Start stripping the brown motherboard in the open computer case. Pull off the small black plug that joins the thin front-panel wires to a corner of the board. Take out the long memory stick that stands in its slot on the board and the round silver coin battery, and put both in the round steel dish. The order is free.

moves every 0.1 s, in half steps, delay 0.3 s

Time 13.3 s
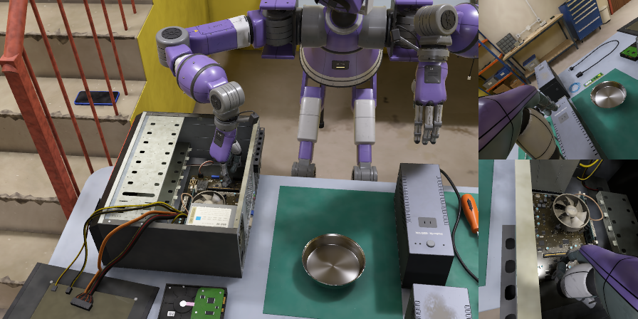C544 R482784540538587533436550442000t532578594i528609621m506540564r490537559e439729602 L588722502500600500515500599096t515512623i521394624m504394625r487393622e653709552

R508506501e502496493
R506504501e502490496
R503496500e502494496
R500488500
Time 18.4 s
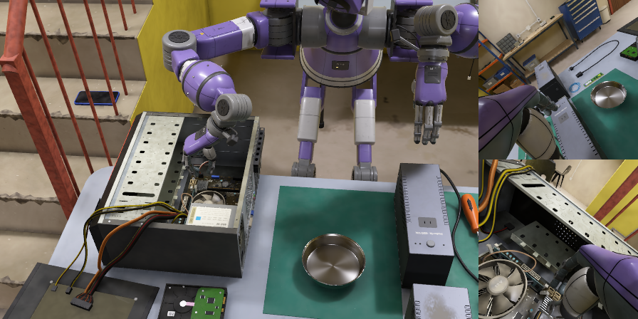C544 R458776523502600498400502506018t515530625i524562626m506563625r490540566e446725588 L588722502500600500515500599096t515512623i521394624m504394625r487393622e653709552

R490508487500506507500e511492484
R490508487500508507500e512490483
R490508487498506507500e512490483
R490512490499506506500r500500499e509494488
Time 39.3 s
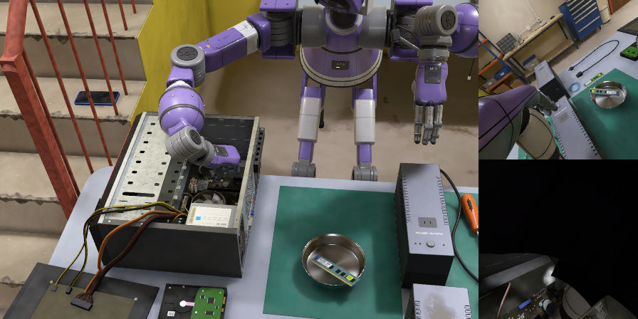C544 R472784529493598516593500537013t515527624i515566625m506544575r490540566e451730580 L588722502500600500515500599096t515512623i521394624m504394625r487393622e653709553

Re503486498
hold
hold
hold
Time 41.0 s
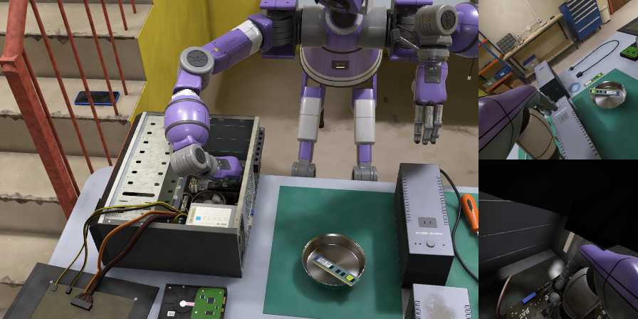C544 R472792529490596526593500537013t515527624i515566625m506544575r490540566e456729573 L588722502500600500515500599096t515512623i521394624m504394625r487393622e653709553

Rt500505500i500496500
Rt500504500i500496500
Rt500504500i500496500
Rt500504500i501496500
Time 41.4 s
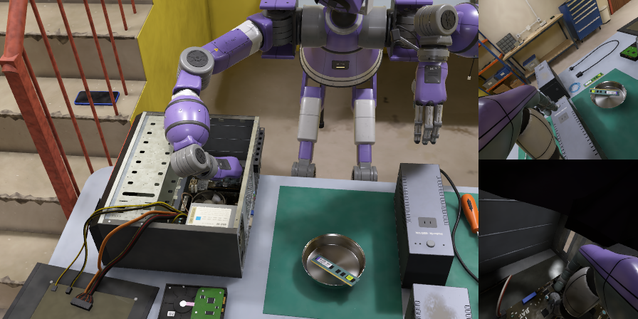C544 R472792529490596526593500537005t515533624i516562625m506544574r490540566e456729574 L588722502500600500515500599096t515512623i521394624m504394625r487393622e653709553

Rt500504500i501495500
Rt500505500
Rt500505500i500495500
Rt500503499i500497499
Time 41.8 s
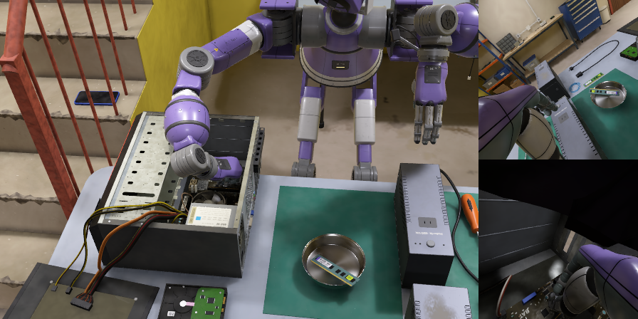C544 R472792529490596526593500537000t515537625i516557625m506544574r490540566e456729574 L588722502500600500515500599096t515512623i521394624m504394625r487393622e653709553

Rt500507497i501493497m500500498r500500498
Rt500507497m500500497r500500497
Rt500505498i501494498m500500497r500500497
Rt500503499i501496499m500500497r500500497
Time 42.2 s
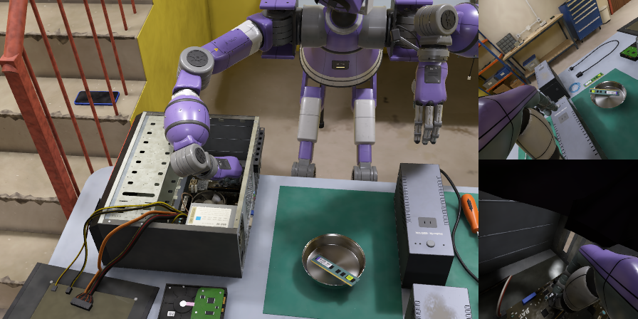C544 R472792529490596526593500537000t515539625i516556626m506544574r490540566e456729574 L588722502500600500515500599096t515512623i521394624m504394625r487393622e653709553

Rm500500497r500500497
Rm500500497r500501498
R500500500
hold
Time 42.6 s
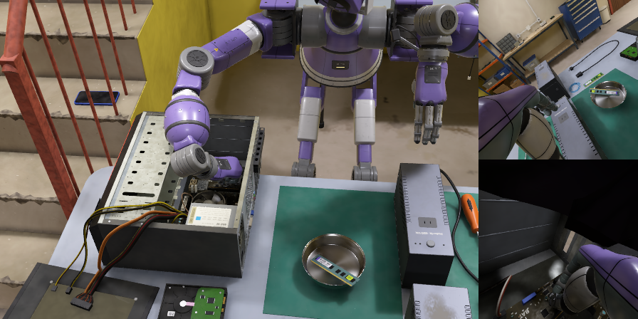C544 R472792529490596526593500537000t516539624i516556626m506544570r490540561e456729574 L588722502500600500515500599096t515512623i521394624m504394625r487393622e653709553

hold
R500498500
hold
R499496498
R499494498
R500492500
R500492500e502488499
R500492500
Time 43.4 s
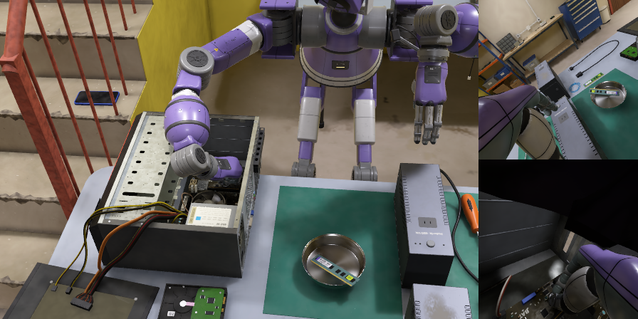C544 R472791529490596526593500537000t515539624i517556626m506544568r490541561e456729573 L588722502500600500515500599096t515512623i521394624m504394625r487393622e653709553

R500490500
R501484502
R500482500
R500486500
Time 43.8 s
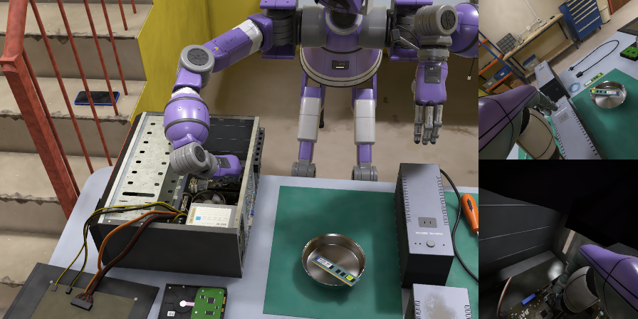C544 R472790529490596526593500537000t515539624i517556626m506544568r490541561e456727573 L588722502500600500515500599096t515512623i521394624m504394625r487393622e653709553

hold
hold
hold
R500494500497500500500
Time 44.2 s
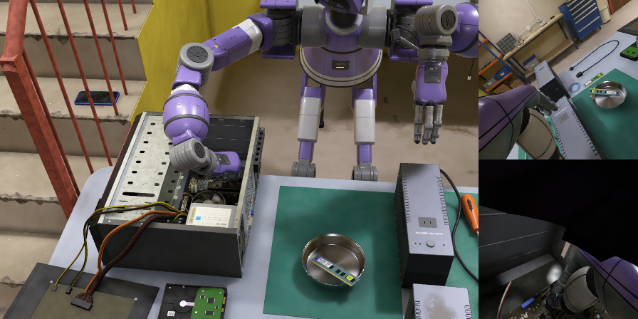C544 R472787529490596526593500537000t515539624i517556626m506544568r490541561e456726574 L588722502500600500515500599096t515512623i521394624m504394625r487393622e653709553

R500482500493500498500
R498464501489500496500
R494446502485500494500
R489426499482502493500
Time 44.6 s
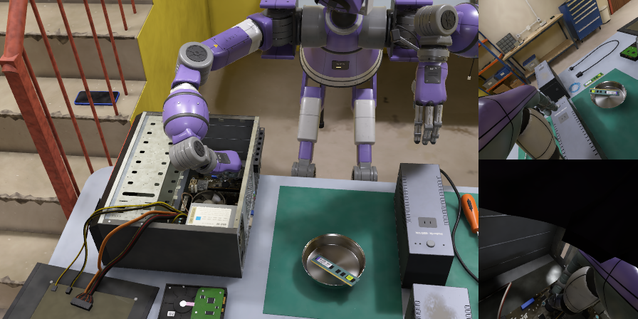C544 R472785529490597524593500537000t515539624i517556626m506544568r490541561e455725575 L588722502500600500515500599096t515512623i521394624m504394625r487393622e653709553

R484412495482506493500e486462531
R483404491485512494500e491460527
R486402488489518496500e497460520
R492402483492526496500
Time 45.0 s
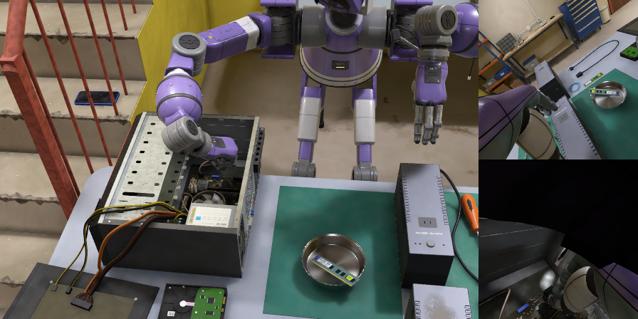C544 R471774528494599514593501536000t515539624i517556626m506544568r490541561e452722580 L588722502500600500515500599096t515512623i521394624m504394625r487393622e653709553

R499406478494532499500
R509418473497536500500
R519432465500538500500e513484490
R530452454500540500500e515494481
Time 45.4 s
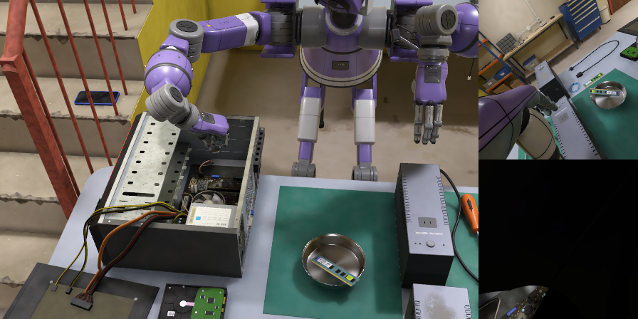C544 R468751524499600506598500518000t515539624i517556626m506544568r490541561e451712584 L588722502500600500515500599096t515512623i521394624m504394625r487393622e653709553

R537466444500540500500e520498474
R545476437500540500500e525494470
R548480435500540500500e528492468
R552486433500540500500t500504498i500496498e530498467
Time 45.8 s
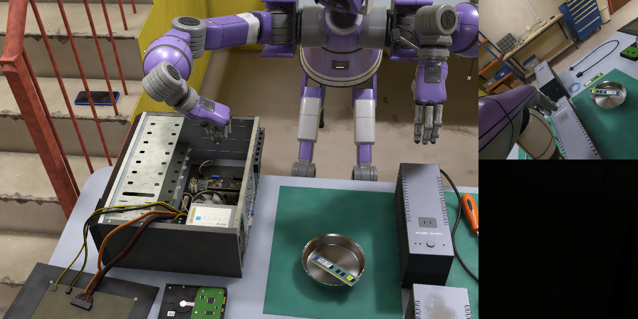C544 R474740515500600506600500491000t515539624i517556626m506544568r490541561e454710581 L588722502500600500515500599096t515512623i521394624m504394625r487393622e653709553

R556492432500538500500t500505498i500495498m500500499r500500499e532496470
R564500433499538498500t501506498i501494498
R574506436499536498500t501507498m500500498r500501498
R582514437502534499500m500500498
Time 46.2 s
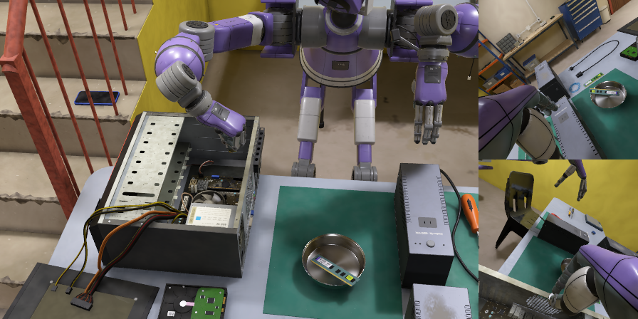C544 R485737502502600507593501464000t515538624i516555625m506544568r490541560e461708574 L588722502500600500515500599096t515512623i521394624m504394625r487393622e653709553

R590520436502534499500r500501498
R592526436500534500500m500500499e545496470
R595526437499534498500e553492467
R597524436499534498500
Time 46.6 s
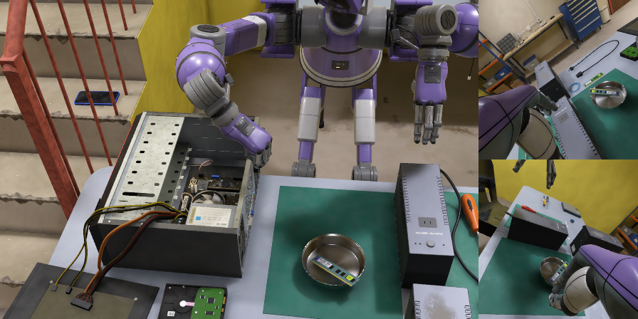C544 R501739489505600508581500442000t515539624i517556625m506544566r490542558e469708567 L588722502500600500515500599096t515512623i521394624m504394625r487393622e653709553

R595526437499534498500
R592534439500534500500
R584542445500532500500
R573556454500530500500
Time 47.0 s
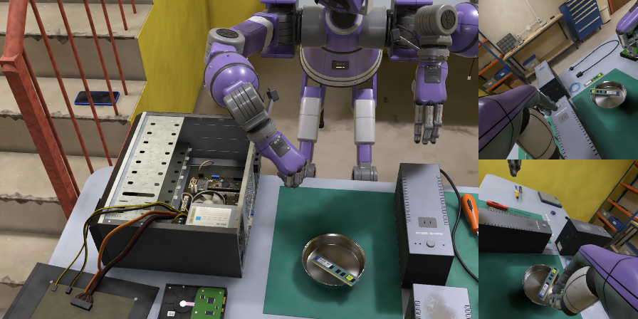C544 R518743477507599507567500426000t515539624i517556625m506544565r490542557e478707562 L588722502500600500515500599096t515512623i521394624m504394625r487393622e653709553

R560570464498528501500e547518482
R549586472498526501500e535520486
R541592478498524501500e527524486
R532588483498522501500e524528489
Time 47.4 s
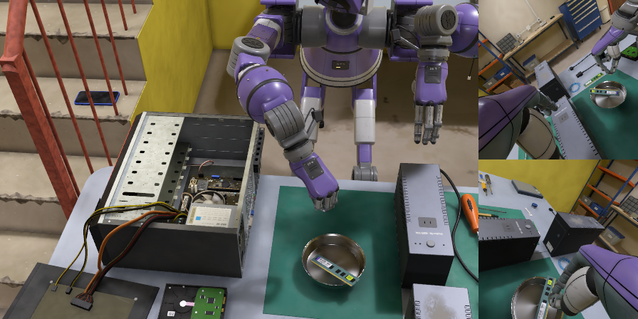C544 R536754466509599506547501412000t515539624i517556625m506544565r490542557e495712554 L588722502500600500515500599096t515512623i521394624m504394625r487393622e653709553

R526576485498518501500e524528492
R521558491500514500500e521520494
R512536493499508498500t501505498i500494498
R505516496499504498500t501504499i500496499r500500501
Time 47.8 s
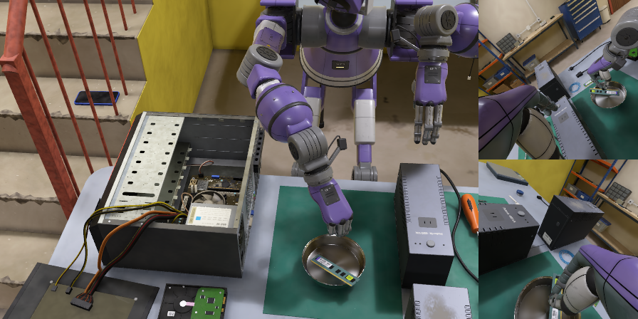C544 R543772462510599504533501406000t515539624i517556625m506544565r490542557e501717551 L588722502500600500515500599096t515512623i521394624m504394625r487393622e653709553

R502508499498502501500m500500501r500499502
Rm500500502
Rr500499502
hold
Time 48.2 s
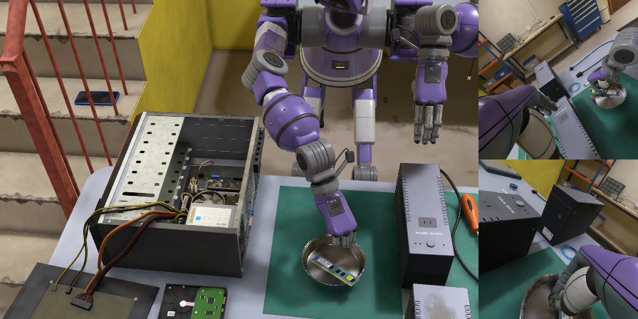C544 R545776461511599503529500404000t515539624i516556626m506544565r490542558e503719550 L588722502500600500515500599096t515512623i521394624m504394625r487393622e653709553

R500504500
R500512500
R498524501
R498530501
R498538501
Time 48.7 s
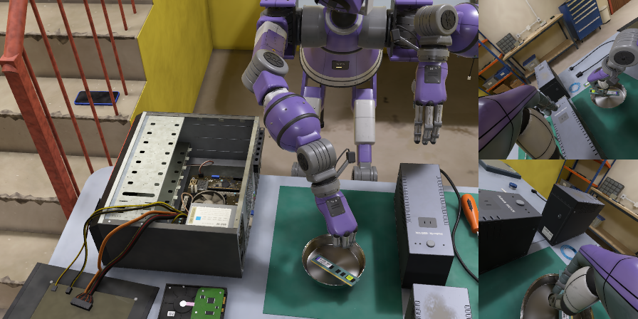C544 R545778461510599503529500404000t515539624i516556626m506544567r490541560e503719550 L588722502500600500515500599096t515512623i521394624m504394625r487393622e653709553

R500540500
R499538498
R499530498
R500522500
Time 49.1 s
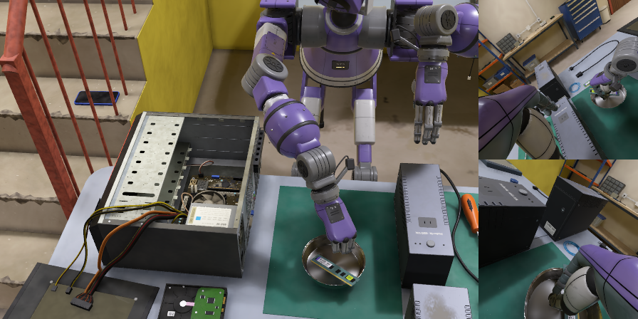C544 R545784461510599503529500404000t515539624i516556626m506544567r490541560e502722550 L588722502500600500515500599096t515512623i521394624m504394625r487393622e653709553

R503516500
R500512500
R500508500t500503499m500500501
Rt500501500i500499499m500500502r500500502
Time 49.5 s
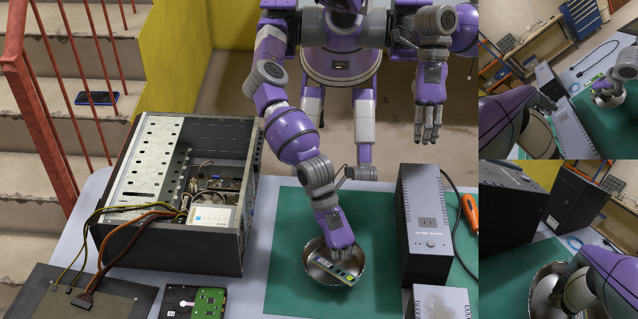C544 R545790461510599503529500404000t515539624i516556626m506544567r490541560e503726549 L588722502500600500515500599096t515512623i521394624m504394625r487393622e653709553

Rt500497500i500503499m500499505r500499504
Rt500494500i499506500m500500505r500499505
Rt500494500m500499504
Rm500500502r500500502
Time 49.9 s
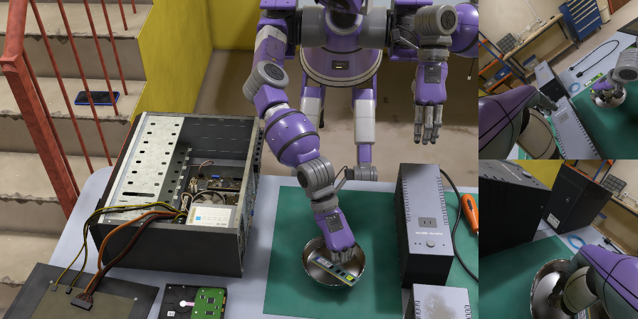C544 R545791461510599503529500404000t515538624i516556625m506544570r490541562e503727549 L588722502500600500515500599096t515512623i521394624m504394625r487393622e653709553

hold
hold
R500492500
R500482500
R498466501
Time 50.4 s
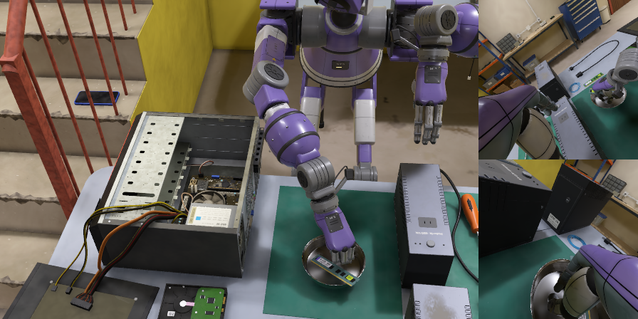C544 R545791461510599503529500404005t515533624i515561625m507543574r490540566e503727549 L588722502500600500515500599096t515512623i521394624m504394625r487393622e653709553

R498454501501504502500t500497500i500503500
R492434503501508504500t500495500i500505500
R490418507499514506500t500496500
R481406512499522508500e485438514
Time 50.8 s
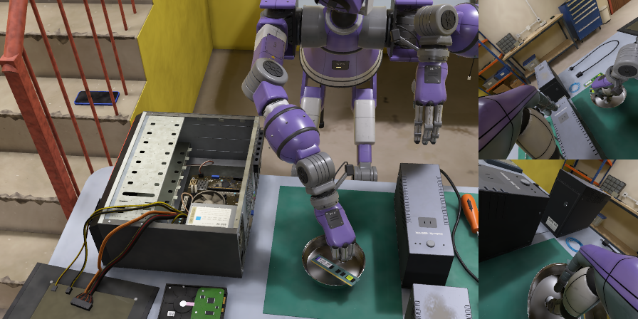C544 R545786461510599503529500404005t515532624i515561625m507543574r490540566e502725550 L588722502500600500515500599096t515512623i521394624m504394625r487393622e653709553

R477404515499526511500e484446515
R472406519500532510500e482450519
R465410524502536509500e485452519
R460420530505538506500e483460518
